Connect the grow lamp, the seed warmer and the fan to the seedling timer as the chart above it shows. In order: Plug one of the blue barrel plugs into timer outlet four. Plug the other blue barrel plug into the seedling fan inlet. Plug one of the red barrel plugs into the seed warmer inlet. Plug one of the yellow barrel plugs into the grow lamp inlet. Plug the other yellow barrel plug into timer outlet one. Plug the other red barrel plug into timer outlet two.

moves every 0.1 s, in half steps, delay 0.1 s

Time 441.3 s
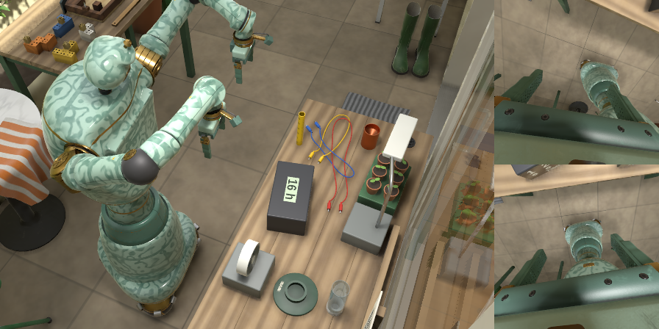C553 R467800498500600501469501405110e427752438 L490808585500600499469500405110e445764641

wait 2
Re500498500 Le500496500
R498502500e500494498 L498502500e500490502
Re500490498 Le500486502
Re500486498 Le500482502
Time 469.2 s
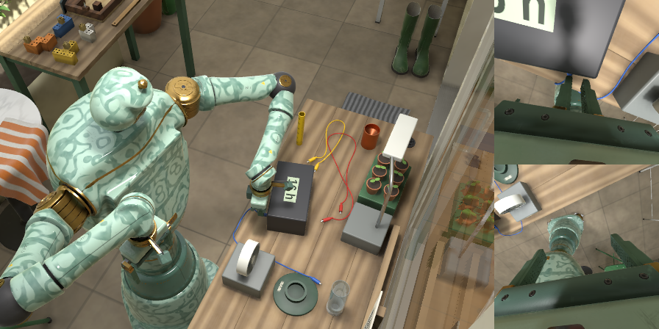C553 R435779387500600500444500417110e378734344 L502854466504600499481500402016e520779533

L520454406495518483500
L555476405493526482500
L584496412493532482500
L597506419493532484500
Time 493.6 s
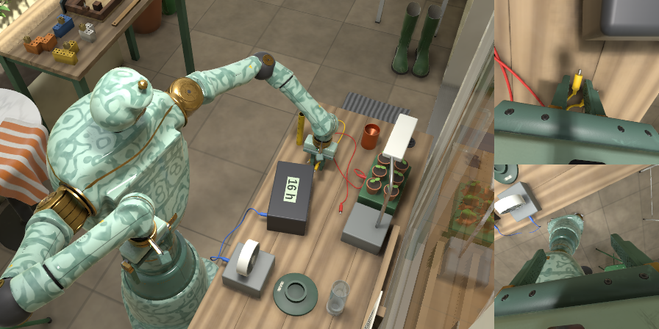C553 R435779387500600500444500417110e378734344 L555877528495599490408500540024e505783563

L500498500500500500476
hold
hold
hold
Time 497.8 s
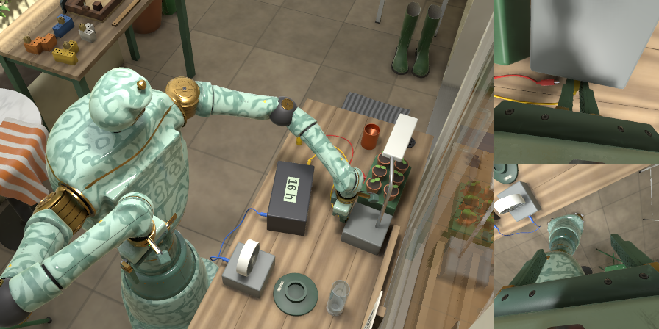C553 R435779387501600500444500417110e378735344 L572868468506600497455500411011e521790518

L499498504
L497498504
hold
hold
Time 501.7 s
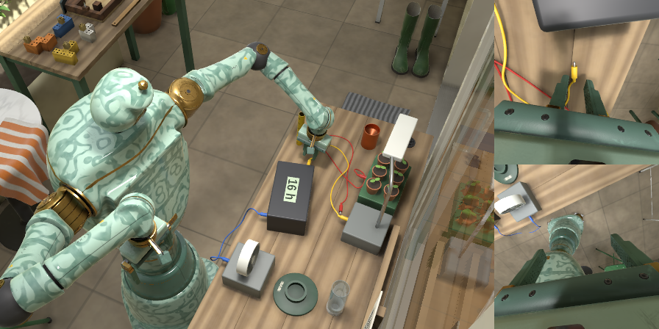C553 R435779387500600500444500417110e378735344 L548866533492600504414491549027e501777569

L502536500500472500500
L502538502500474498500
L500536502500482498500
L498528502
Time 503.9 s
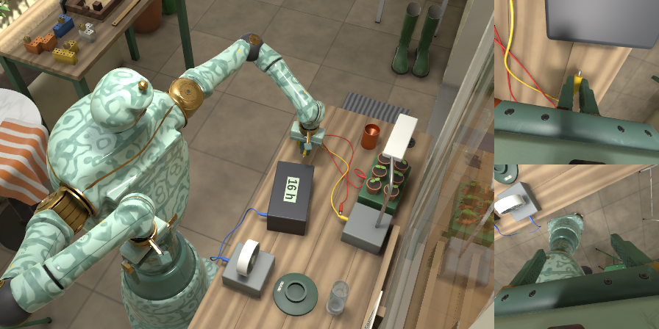C553 R435780387500600500444500417110e378735344 L542855530499600502404499527011e494771575

L426472504499424494500e454474530
L426484502501424494500e459480525
L425500500501424494500e468484516
L423514496503426496500
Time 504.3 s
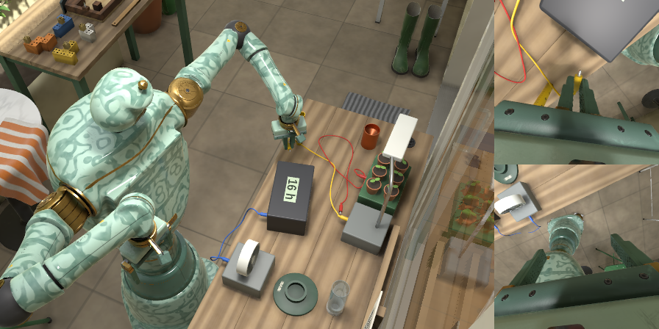C553 R435779387500600500444500417110e378734344 L524849531505600504406506467011e482764583

L425524488505426497500
L433532479505426495500
L447542459507426495500
L465546438509428496500
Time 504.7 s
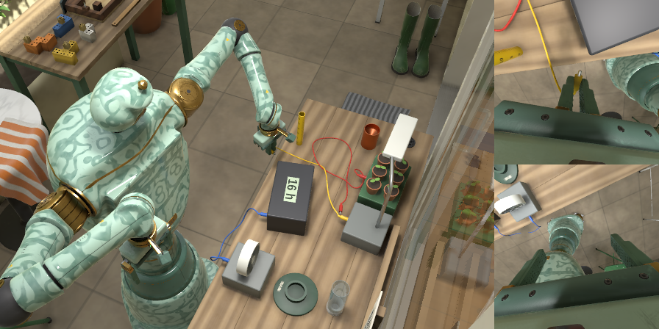C553 R435779387500600500444500417110e378735344 L511854529505599509432510427011e483764582

L482548425509434498500
L494546426507444497500
L502540447505464497500
L507532475502482498500
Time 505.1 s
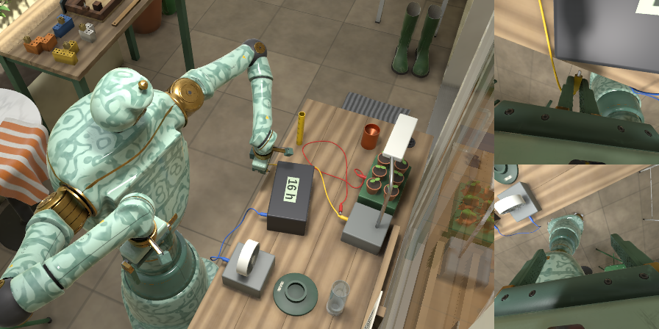C553 R435779387500600500444500417110e378735344 L506864514501599517473516405011e499778570

L506518491
hold
hold
hold
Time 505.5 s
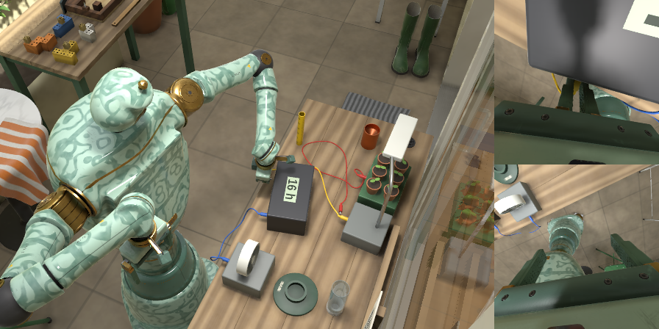C553 R435779387500600500444500417110e378735344 L507869511501598518481517403011e503783566

L506500503500500498500
L511500506
L513500509500500498500
L511500506498500498500
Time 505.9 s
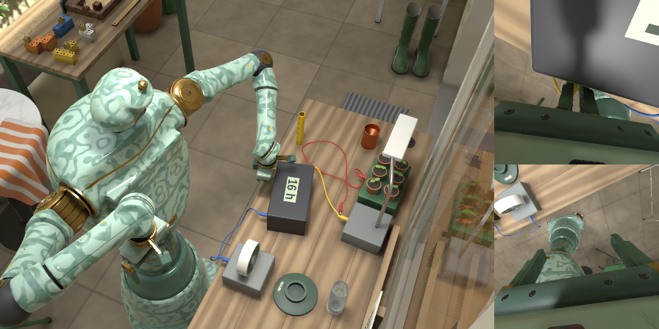C553 R435779387500600500444500417110e378735344 L509869511501598518481518403011e502782566

L509500504
L508500502
L509498498
L511498498
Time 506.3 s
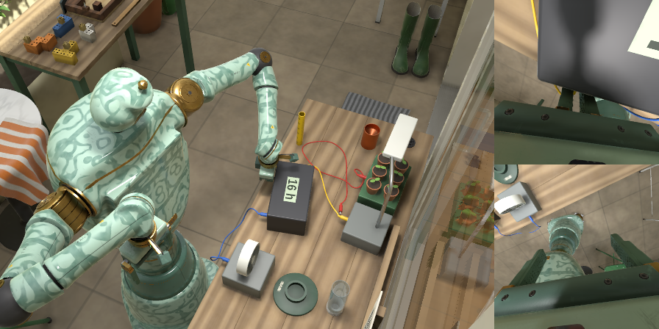C553 R435779387500600500444500417110e378735344 L511869512502599517481517403011e502782567

L515500499
L519500497
L523500498
L525502497
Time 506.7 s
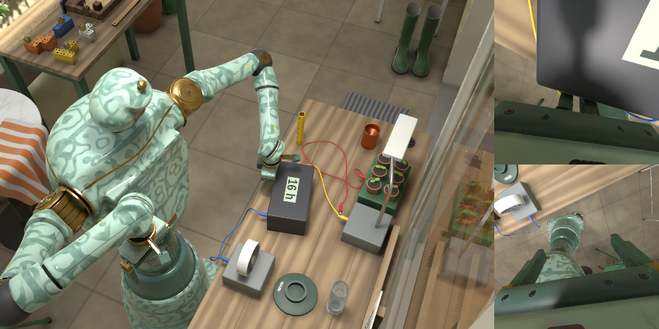C553 R435779387500600500444500417110e378735344 L512869512501599517481517403011e502782566

hold
L515502499501500496500
L508502502
L502500502
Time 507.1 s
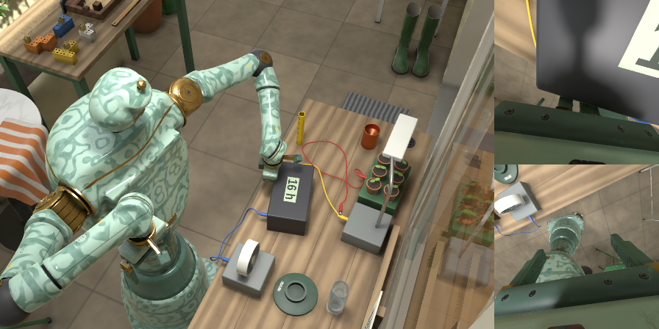C553 R435779387501600500444500417110e378735344 L513869511501598518481517403011e503782566

L500500502
L500500502
hold
hold
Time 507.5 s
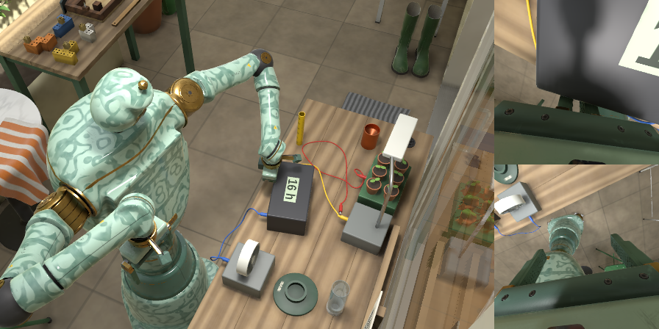C553 R435779387500600500444500417110e378735344 L513869511502598517481517403011e503782566

L500502502
L497502504
hold
hold
L498502502500500500513
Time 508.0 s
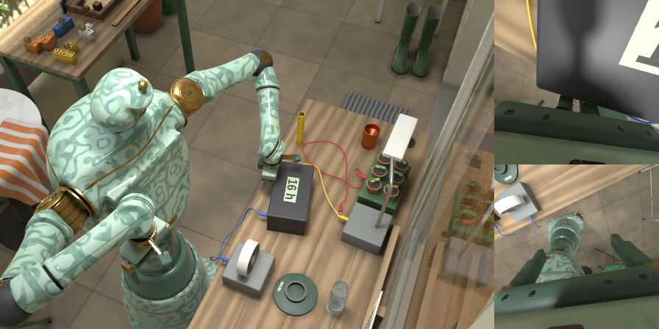C553 R435780387500600500444500417110e378735344 L513869511503598517481517403011e502782566

L500498502
L498488502
L494474499
L494462497500502500500
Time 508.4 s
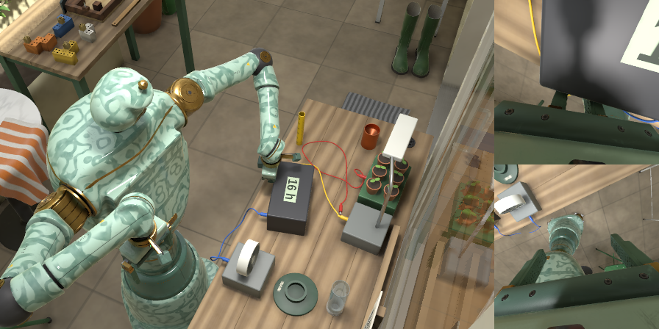C553 R435779387500600500444500417110e378735344 L513867512503599517481517403024e502782567

L494450497500506500500
L487432493500518500500
L488418486498532502500
L526428470498550502500
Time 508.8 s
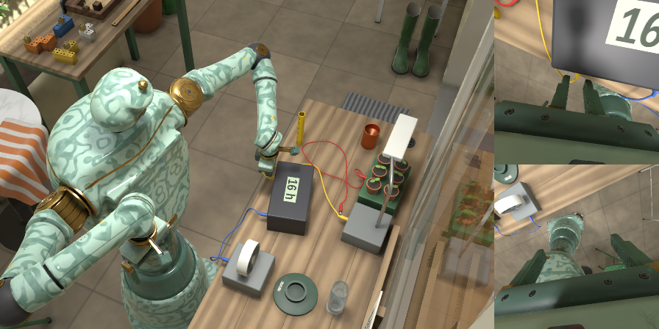C553 R435779387500600500444500417110e378735344 L511855510505599516472517405024e500778569

L571448459498566502500
L603470452497568504500
L613484452497566504500e537508454
L615488451498566502500
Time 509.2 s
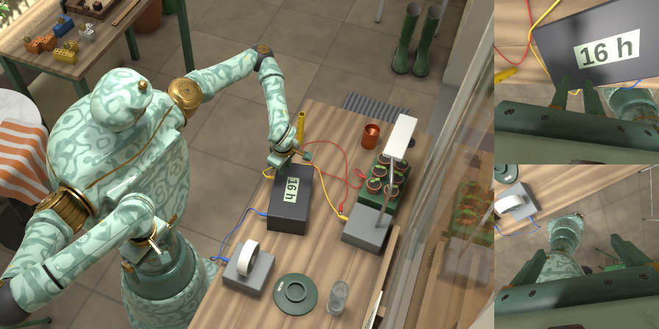C553 R435780387500600500444500417110e378735344 L527845502508599510432513427024e503777566

L613494452498564500500
L611514454498566502500
L608536457498568502500
L601556462498568502500
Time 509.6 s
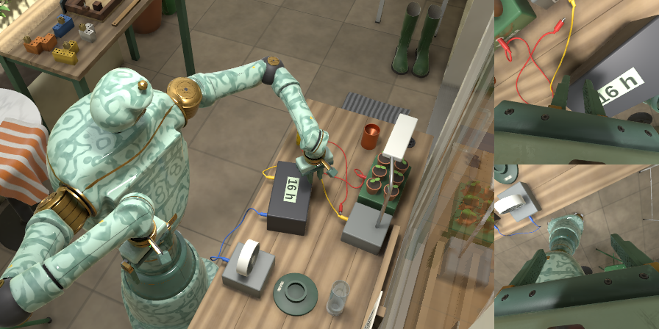C553 R435779387500600500444500417110e378735344 L553847491509600503404510474024e513782551

L592568467498566500500
L574568473498554500500
L557560480500540498500
L535550488500524498500
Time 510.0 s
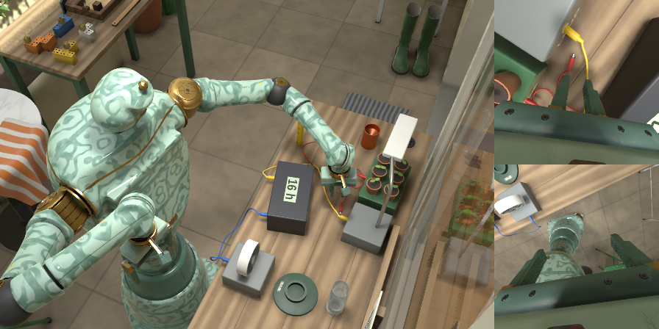C553 R435779387500600500444500417110e378735344 L570861485508600499401508514024e517791537

L515540495498512498500
L504522501
hold
hold
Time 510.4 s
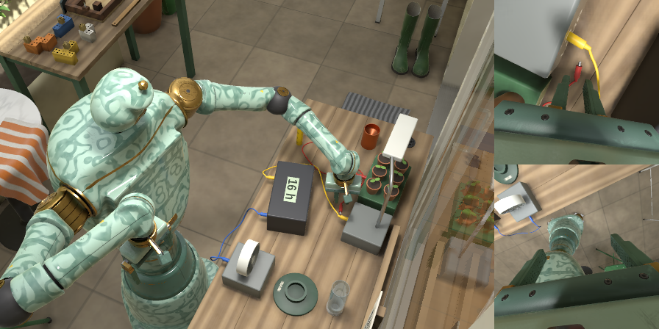C553 R435779387500600500444500417110e378735344 L572866484508600498402508519024e517793534

hold
L500518498502498498497
L501534496502496498497
L499538496500494500500
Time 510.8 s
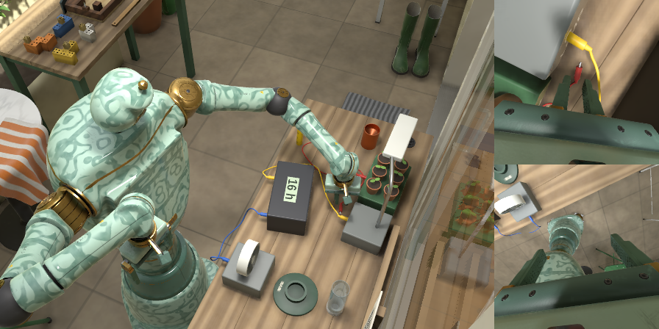C553 R435779387500600500444500417110e378735344 L572869484509600499402509518021e517794534

L500534498500496500500
L500530500
L500522500
L500512500
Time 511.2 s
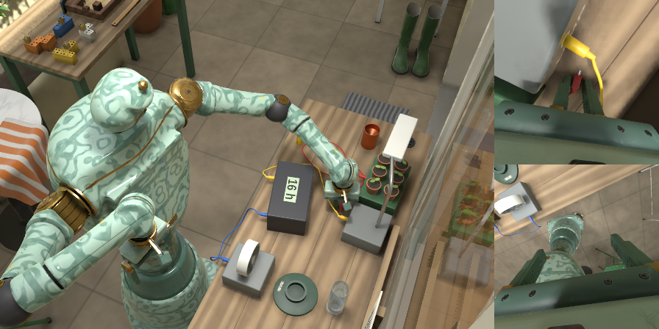C553 R435779387500600500444500417110e378735344 L572876483508600499402509516021e517798530

hold
hold
L500500500500500500479
hold
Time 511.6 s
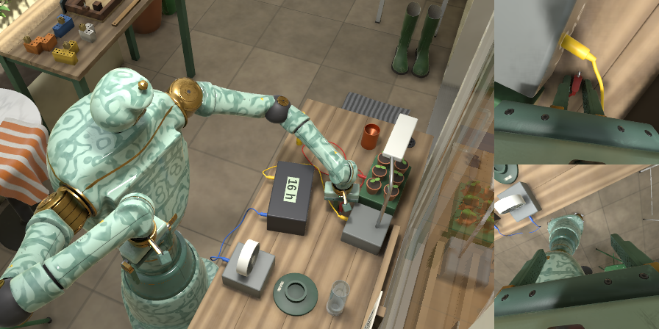C553 R435779387500600500444500417110e378735344 L572877483509600499402509516019e516799529

hold
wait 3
L498482502500498500500
L493460503500494500500
L482436507500482500500
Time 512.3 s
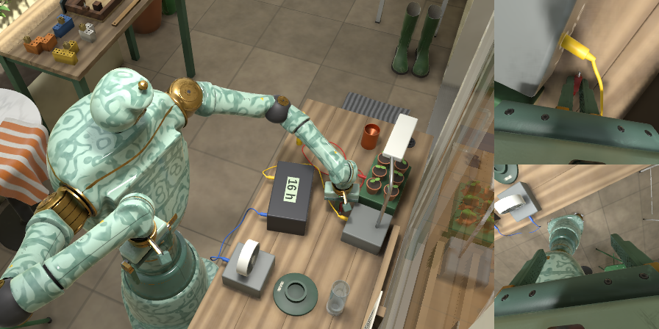C553 R435780387500600500444500417110e378735344 L572876483509600499402509515011e516798530

L467420512500470502500e501454547
L450408517499462504500
L437404521499456504500
L426408525499454504500
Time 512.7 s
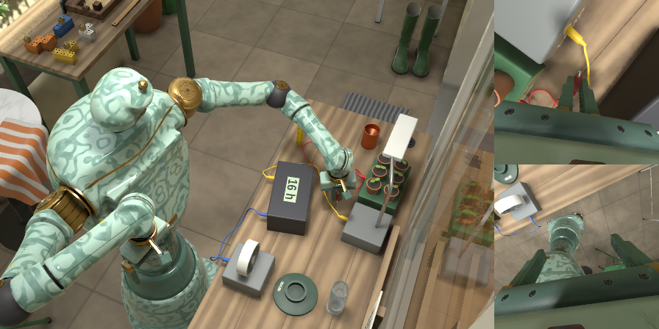C553 R435779387500600500444500417110e378734344 L566859485509600500400509496011e516789540

L419416527501452506500
L408424531501450506500
L401440536499452506500
L396462543499452506500
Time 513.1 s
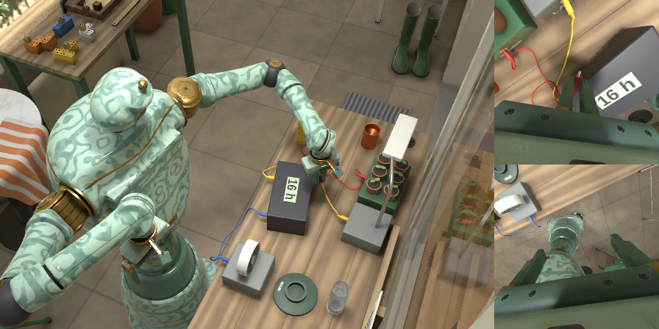C553 R435780387500600500444500417110e378734344 L549841491507600502408507462011e512779554

L391482548499452506500
L389502546499452506500
L388518544499452506500
L394540535499452506500
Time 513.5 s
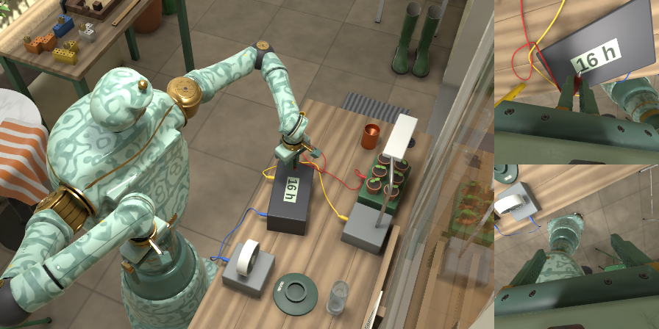C553 R435779387500600500444500417110e378734344 L526837500504600503427505432011e502774567

L404562522497454504500
L426582502497452504500
L448592482497450504500
L475588469498456502500
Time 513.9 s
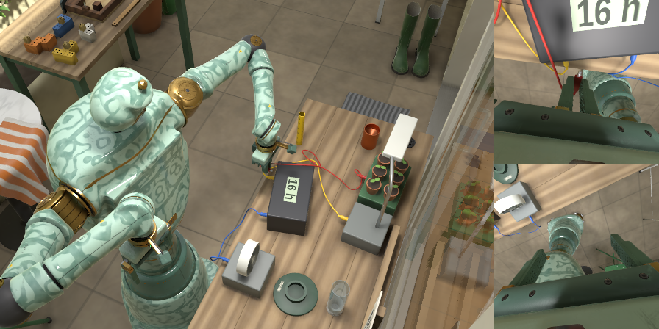C553 R435779387500600500444500417110e378734344 L507850505501600502455502411011e498774572

L497576463496464499500
L507556473498478502500
L511536486498490500500e514516480
L509520496e508504489
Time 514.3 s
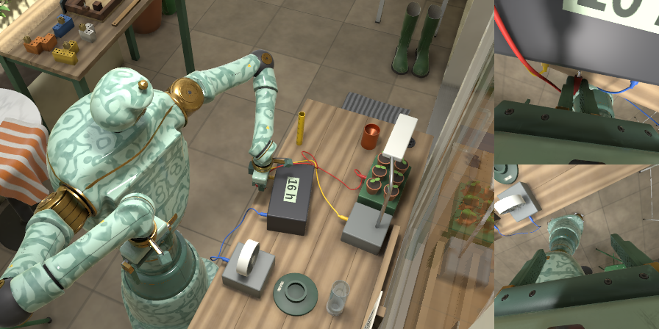C553 R435779387500600500444500417110e378734344 L505866498499600501480501402011e503783565

hold
hold
hold
L507500505
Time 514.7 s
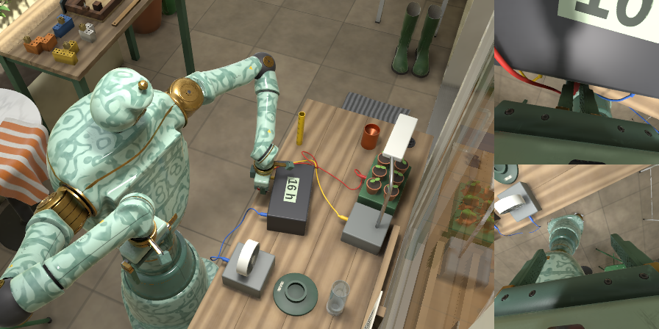C553 R435779387500600500444500417110e378735344 L506869498500600500481500402011e504783563

L515500509
L515500507500500502500
L510500502
L509500498
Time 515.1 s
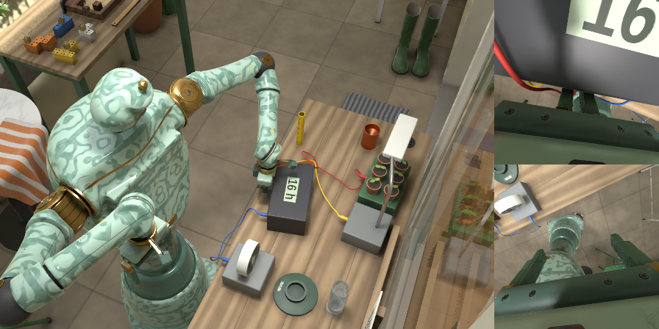C553 R435779387500600500444500417110e378735344 L508869499499600500481500402011e504783564

L511500496
L517500497
L519500497
L523502496
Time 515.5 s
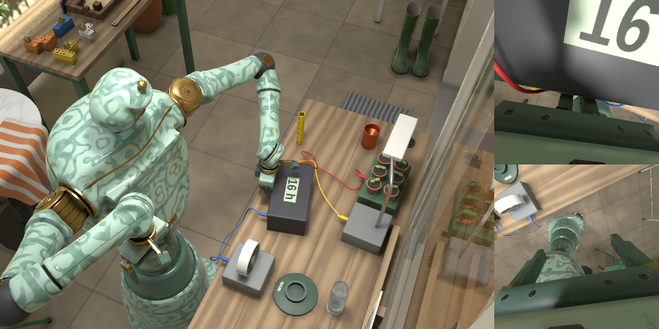C553 R435779387500600500444500417110e378735344 L510869499498600500481500402011e504783564

L525502497
hold
L515502499
L506502499
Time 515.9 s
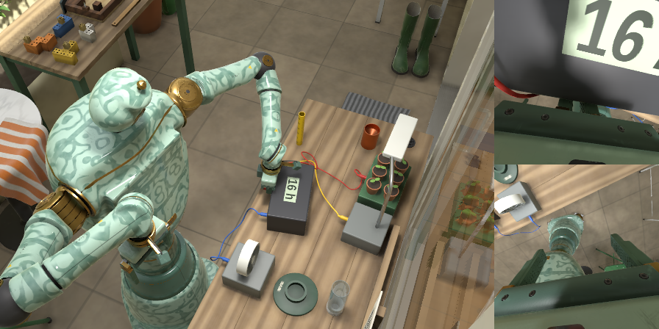C553 R435779387501600500444500417110e378735344 L511869498497600500481500402011e505783563

L500500502
L498500502
hold
hold
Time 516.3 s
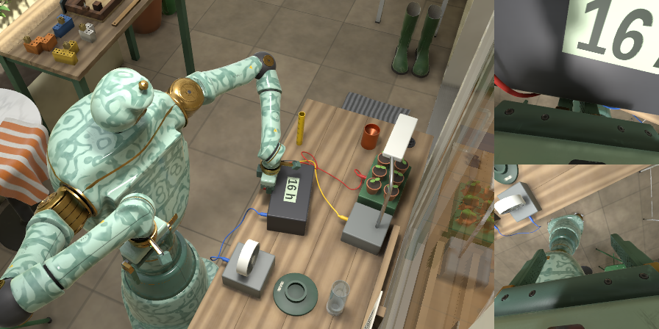C553 R435780387500600500444500417110e378735344 L511869498499600500481500402011e505783563

hold
hold
L500500500500500500510
L500496500
L498486500
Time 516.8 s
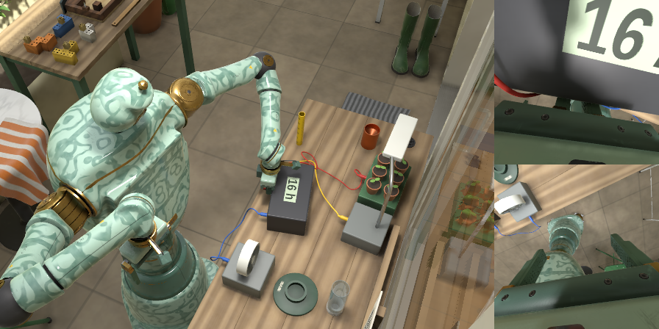C553 R435779387500600500444500417110e378735344 L511869498499600500481500402021e505783563

L496474501500500500503
L496464501
L498454500
L500438500
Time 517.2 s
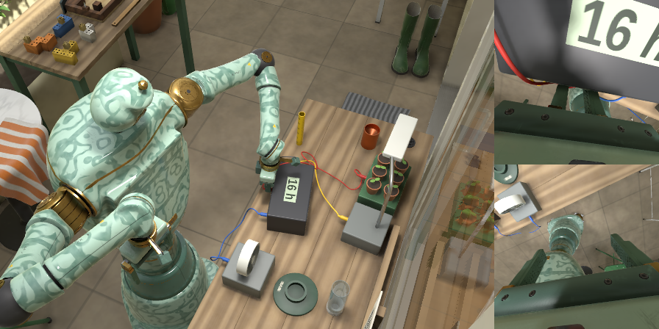C553 R435779387500600500444500417110e378735344 L510863499499600500481500402024e504781565

L500422500
L500416500
L500418500
L500434500
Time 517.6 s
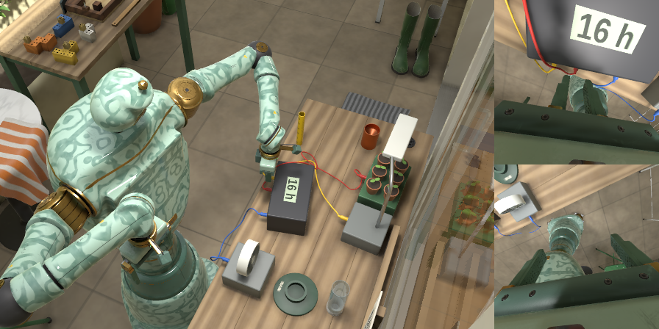C553 R435779387500600500444500417110e378735344 L510846498499600500481500402024e502776568

L500456500
L500478500
L500492500
hold
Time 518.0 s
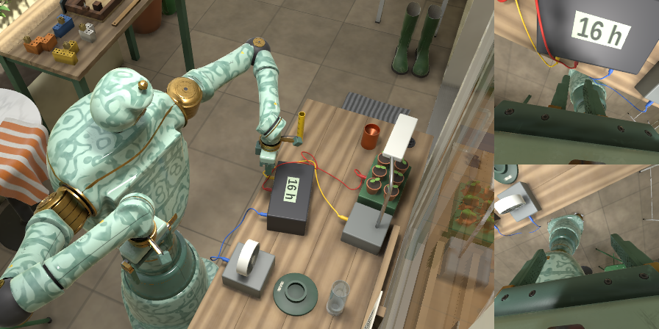C553 R435779387500600500444500417110e378735344 L510838499499600500481500402024e500773570

hold
hold
hold
hold
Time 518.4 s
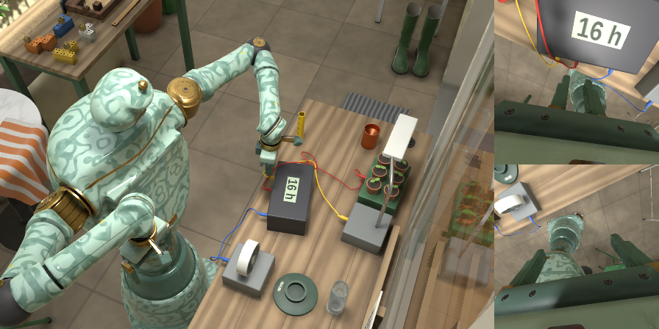C553 R435779387500600500444500417110e378735344 L510838498499600500481500402024e501773569

hold
hold
hold
hold
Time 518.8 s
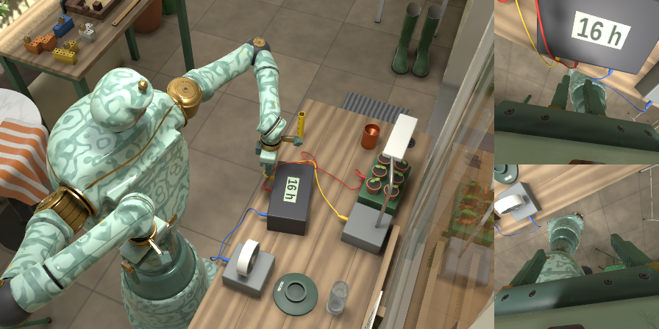C553 R435779387500600500444500417110e378735344 L510838499499600500481500402024e501773569

done
